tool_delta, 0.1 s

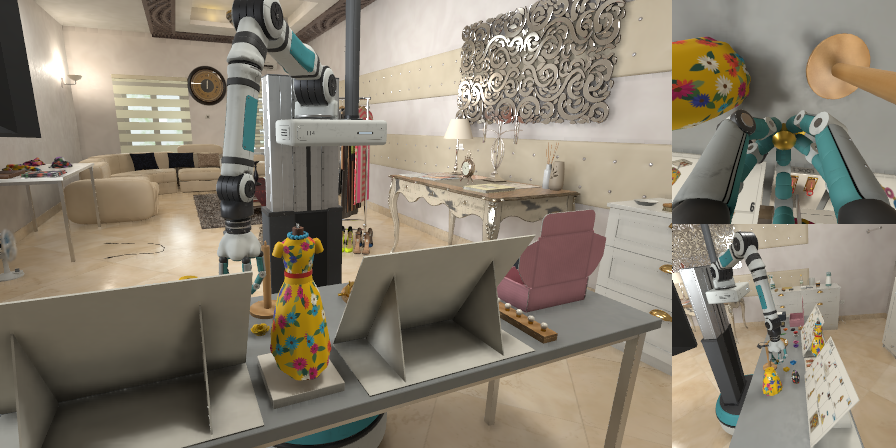R -228 389 882, 0 100 0, 91 0 -40, 20, tips 0 -18 146, 17 -6 147, 10 15 146, -11 14 146, -17 -5 146. Base. Camera 493, 0 24 97, 100 -1 0

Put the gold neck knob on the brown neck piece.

R495518467500500481485t500511494i481507490m490486491r511486491l517504490 B500500500
